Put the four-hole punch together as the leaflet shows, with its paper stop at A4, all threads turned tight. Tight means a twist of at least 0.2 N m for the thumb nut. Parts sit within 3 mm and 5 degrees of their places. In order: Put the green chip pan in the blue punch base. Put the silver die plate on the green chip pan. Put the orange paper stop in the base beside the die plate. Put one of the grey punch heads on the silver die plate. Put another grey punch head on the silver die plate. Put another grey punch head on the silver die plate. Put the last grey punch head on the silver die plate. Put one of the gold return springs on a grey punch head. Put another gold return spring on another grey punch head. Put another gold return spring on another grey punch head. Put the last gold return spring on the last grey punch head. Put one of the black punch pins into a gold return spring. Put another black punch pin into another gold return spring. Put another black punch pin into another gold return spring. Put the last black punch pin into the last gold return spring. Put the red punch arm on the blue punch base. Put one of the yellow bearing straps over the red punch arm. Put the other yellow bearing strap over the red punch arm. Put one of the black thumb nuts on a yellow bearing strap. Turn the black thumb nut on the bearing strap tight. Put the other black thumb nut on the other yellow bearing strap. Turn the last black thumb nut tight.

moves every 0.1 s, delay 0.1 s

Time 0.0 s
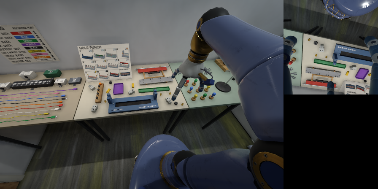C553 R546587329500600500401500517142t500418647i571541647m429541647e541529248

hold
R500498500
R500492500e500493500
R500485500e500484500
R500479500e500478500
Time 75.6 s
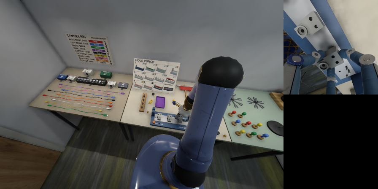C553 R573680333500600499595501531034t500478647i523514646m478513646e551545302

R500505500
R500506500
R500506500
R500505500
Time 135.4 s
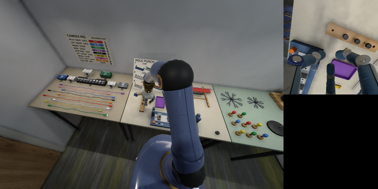C553 R506669365500600499532501595025t500479646i518510646m482510646e520551306

R481516519
R492508509
hold
R500500500
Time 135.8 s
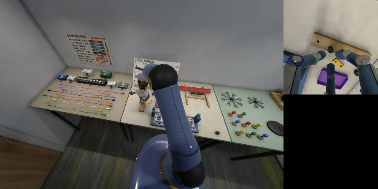C553 R500674370500600500532500595025t500479646i518510646m482510646e516557311

hold
R500501500
R500504500
R500508500
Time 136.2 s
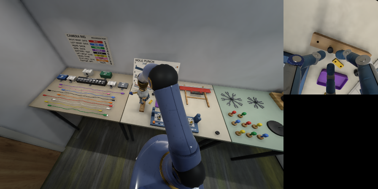C553 R500674370500600500532500595025t500479646i518510646m482510646e516557311

R500513499
R500516499
R500515499
R500513499
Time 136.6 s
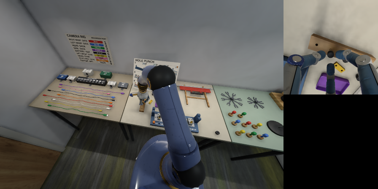C553 R500680370500600500532500595025t500479646i518510646m482510646e515560313

R501509499
R501505500500500500500
R500503500
hold
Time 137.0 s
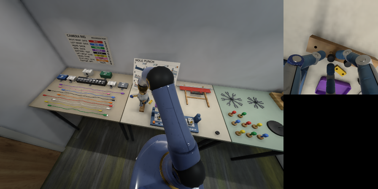C553 R500683370500600500532500595025t500479646i518510646m482510646e515562315

R500500500
hold
Rt500502500i498499500m502499500
Rt500504500i496498500m504498500
Ri496498500m504498500
Rt500504500i496498500m504498500
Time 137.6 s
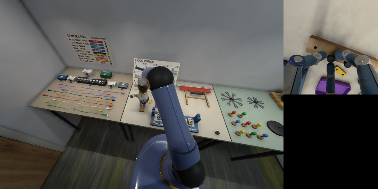C553 R500683370500600500532500595017t500483646i514508647m486508647e515562315

Rt500504500i496498500m504498500
Rt500504500i496498500m504497500
Rt500500501i499500500m501499500
Rt500502498i495497497m505497497
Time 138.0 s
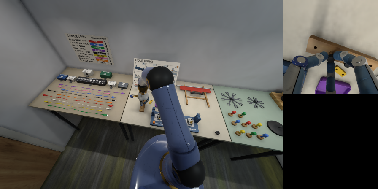C553 R500683370500600500532500595013t500485647i513507647m487507647e515562315

Rt500506497i491495495m509495495
Rt500508495i489494493m511494493
Rt500508496i490494494
hold
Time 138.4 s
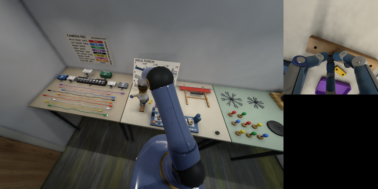C553 R500683370500600500532500595011t500486646i511506646m489506646e515562315

Rm509495495
hold
hold
R500492500
R501483500
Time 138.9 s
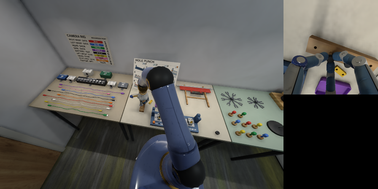C553 R500681369500600500532500595011t500486646i511506646m489506646e515561314

R507468499
R515458499
R530459497500501500500
R544468493499502500500
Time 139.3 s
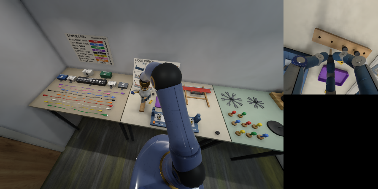C553 R510665369499600501533499594011t500486646i511506646m489506646e521552307

R553481487499502500500
R557493481499502500500
R556498473499502500500
R552499466499503500500
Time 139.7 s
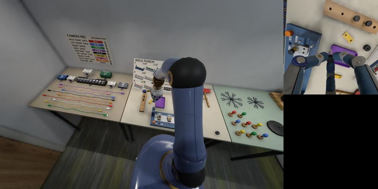C553 R530662361499600500535500593011t500486646i511506646m489506646e532544301

R546500459
R539500454500502500500
R532500452500502500500
R525500454499502500500
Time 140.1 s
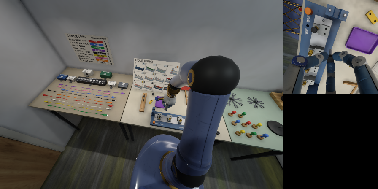C553 R549662340498600501539500592011t500486646i511506646m489506646e540537290

R516500465
R509500479
R504500490
hold
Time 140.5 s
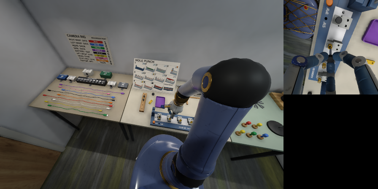C553 R553662332499600500540500592011t500486646i511506646m489506646e542534283

hold
hold
R500503501499501499500
R500506502
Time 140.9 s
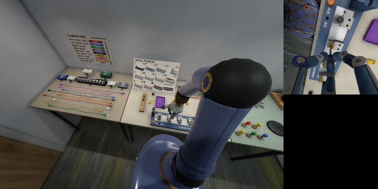C553 R553663332499600499540501592011t500486646i511506646m489506646e542535284

R500508502499500499500
R501509501
R501510500
R500511500
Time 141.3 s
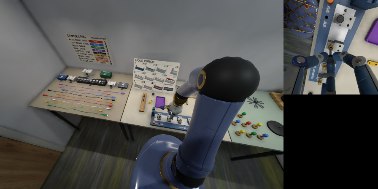C553 R553667332500600499540501592011t500486646i511506646m489506646e542537288

R500512500
R500512499i491494495m509494495
R500510500
R500510500
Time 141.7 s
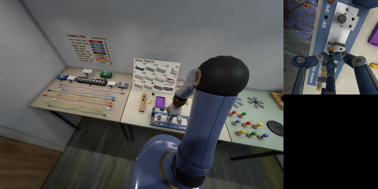C553 R553672332500600499540501592011t500486646i512506646m489506646e542539293

R500510500
R500509500
R500506500
R500504500
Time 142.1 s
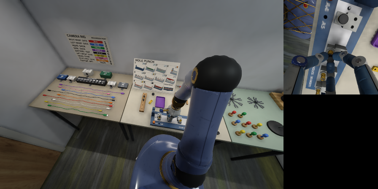C553 R553675332500600499540501592011t500486646i512506646m489506646e543541296

hold
R500501500
hold
hold
hold
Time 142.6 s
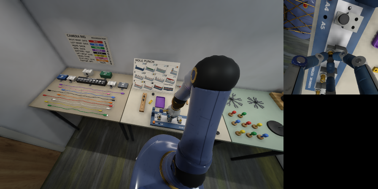C553 R553676332500600499540501592011t500486646i512506646m489506646e543541297

Rt500504498i496497498m504497498
R500500500500499500500t500501500i499500500m501500500
Rt500499500i501500500m499500500
Rt500498500i501501500m499501500
Rt500498499i502501499m498501499
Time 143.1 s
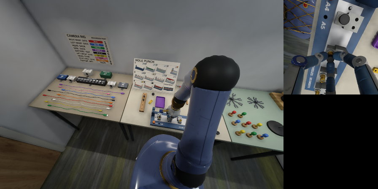C553 R553676332500600499539501592015t500484646i513507646m487507646e543541297

Rt500497500i502501500m498501500
Rt500498500i502501500m498501500
R500498500i503502500m497502500
R500492500t500499500i503502500m497502500
R500485500t500498501
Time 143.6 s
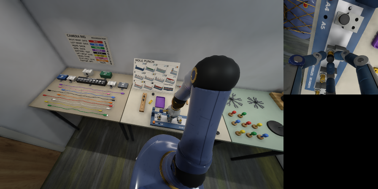C553 R553676332500600499539501592020t500481646i516509646m484509646e543540295

R496475504
R489469510
R478476521
R468487531
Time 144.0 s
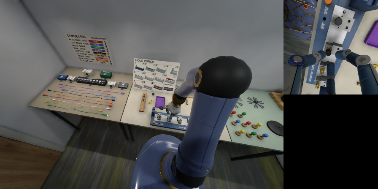C553 R548664337500600499539501592024t500480647i517510646m483510646e540537289

R460496538
R457499541
R455500542501500500500
R454501543
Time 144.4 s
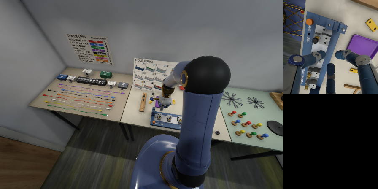C553 R533663352500600498539502592024t500480647i517510646m483510646e532542298

R455506543
R456512542
R458518540e475531528
R461522536502500501500
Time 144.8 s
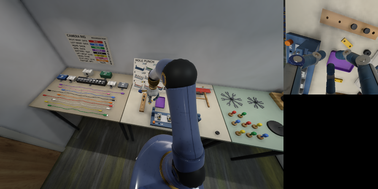C553 R511667372501600498539501592024t500480647i517510646m483510646e521554310

R472520527
R483513517
R493506508
hold
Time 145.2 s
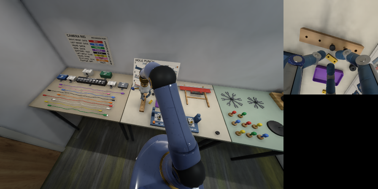C553 R502673380500600499540501592024t500480647i517510646m483510646e516562316

hold
hold
hold
R500504500
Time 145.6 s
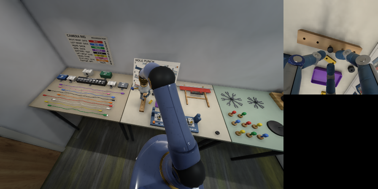C553 R502674380500600500540500592024t500480647i517510646m483510646e517562316

R500509499
R499513499
R499516499
R500516500
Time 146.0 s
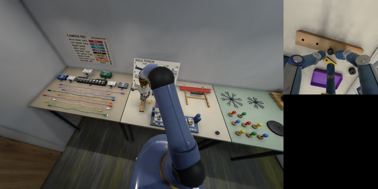C553 R502679380500600500540500592024t500480647i517510646m483510646e516565318

R500513500
R500509500
R500505500
R500502500
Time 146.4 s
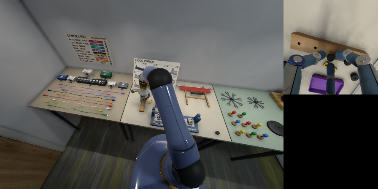C553 R502683380500600500540500592024t500480647i517510646m483510646e516567319

hold
hold
hold
Rt500505500i496498501m503498501
hold
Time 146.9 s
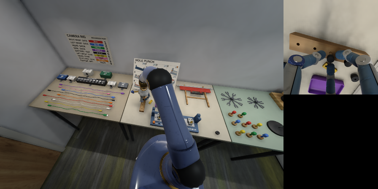C553 R502683380500600500540500592023t500481647i517509646m483510646e515567319

Rt500505500i496498500m504498500
Rt500505500i495497500m505497500
Rt500505500i495497500m505497500
Rt500501499i499499499m501499499
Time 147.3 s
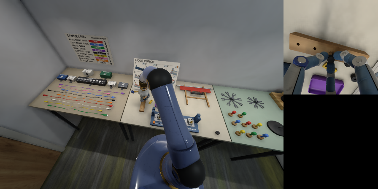C553 R502683380500600500540500592013t500486647i513507648m487507648e515567319

Rt500504498i495497497m505497497
Rt500507496i491495494m509495494
Rt500509495i488494493m512494493
Rm511494494
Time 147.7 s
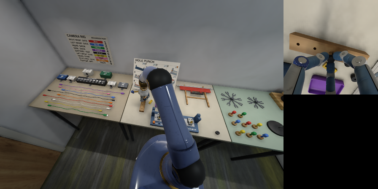C553 R502683380500600500540500592011t500487646i512507646m488507646e515567319

Rt500508496
hold
hold
R500492500
R501482499
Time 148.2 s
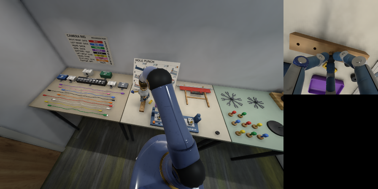C553 R502683380500600500540500592011t500487646i512507646m488507646e516566319

R506467495
R514457489
R527459480500501500500
R540469471
